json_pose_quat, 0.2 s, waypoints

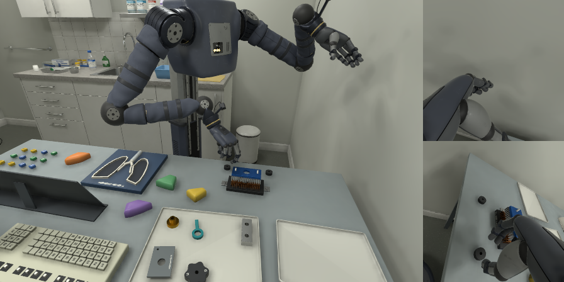R 279 -132 58, 0 0 -100, 99 11 0, 37, tips 15 21 124, 24 73 125, 6 73 125, -10 40 66, -21 39 60. L 531 182 420, 60 -45 -66, -50 -86 13, 96, tips 15 12 123, 21 -106 124, 4 -106 125, -13 -107 122, -28 -104 102. Base. Camera 758 -741 535, -60 65 -46, 73 68 0
{"right": {"position": [0.279, -0.132, 0.058], "rotation": [0.001, -0.665, -0.747, 0.000], "gripper": 0.037, "thumb": [0.015, 0.021, 0.124], "index": [0.024, 0.073, 0.125], "middle": [0.006, 0.073, 0.125], "ring": [-0.010, 0.040, 0.066], "little": [-0.021, 0.039, 0.060]}, "left": {"position": [0.531, 0.182, 0.420], "rotation": [0.163, 0.887, -0.212, 0.375], "gripper": 0.096, "thumb": [0.015, 0.012, 0.123], "index": [0.021, -0.106, 0.124], "middle": [0.004, -0.106, 0.125], "ring": [-0.013, -0.107, 0.122], "little": [-0.028, -0.104, 0.102]}, "base": [0.000, 0.000, 0.000]}

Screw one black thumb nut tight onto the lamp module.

{"right": {"position": [0.279, -0.132, 0.059], "gripper": 0.038, "thumb": [0.015, 0.020, 0.124], "middle": [0.006, 0.074, 0.125]}, "left": {"position": [0.531, 0.183, 0.420]}}
